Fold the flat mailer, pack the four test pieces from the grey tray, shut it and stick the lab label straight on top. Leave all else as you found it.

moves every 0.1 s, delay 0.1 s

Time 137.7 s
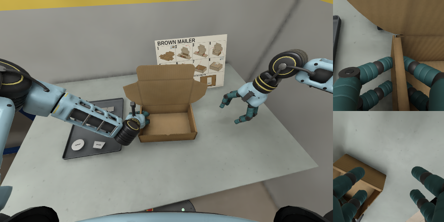C552 R565602328474597502555516418062t519461631i519539631m481539631r481460631e622541262 L466636346500564577600499502003t519519629i519500627m481501626r481520629e415544297 E500552

hold
hold
hold
hold
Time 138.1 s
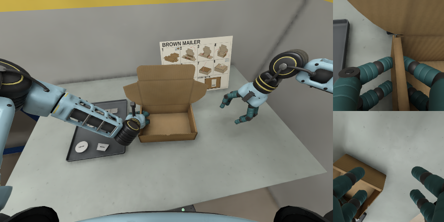C552 R565602328474597502555517418062t519461631i519539631m481539631r481460631e621541262 L466635346499564577600499502003t519519629i519500627m481501626r481520629e414544297 E500552

hold
hold
hold
hold
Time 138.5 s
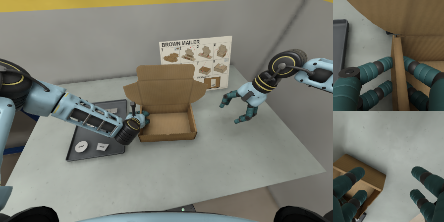C552 R565602329474597502555517418062t519461631i519539631m481539631r481460631e621540263 L465636346499564577600499502003t519519629i519500627m481501626r481520629e414544297 E500552

L500499497m500519487r500481492
L499499489
L498500480e507492502
L497500473500500500500e512488503
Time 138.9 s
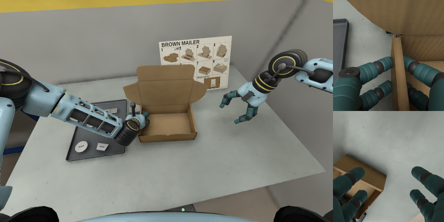C552 R565602329474597502555517418062t519461631i519539631m481539631r481460631e620541263 L465635345499564577600499502003t519519629i519500627m481501626r481520629e413545298 E500552

L497499472e512489503
L498500475e507495502
L499500481499499500500e504499501
L499501488t499483493i500522484m500516490r500485494
